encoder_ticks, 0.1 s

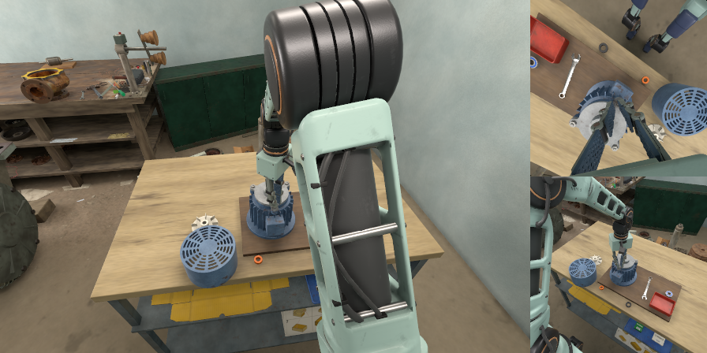R joints -19 26 -18 103 10 53 -54, 508 39 182, -1 -1 -100, -77 63 0, 19. Torso joints 385. Base. Head -7 40. Camera 4 125 710, 76 -9 -65, -11 -99 0
1827,2348,1839,3217,2157,2650,1437,19,385,0,0,2048,1974,2508

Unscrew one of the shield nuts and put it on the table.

1764,2362,1755,3215,2210,2657,1706,19,384,0,0,2048,1974,2507
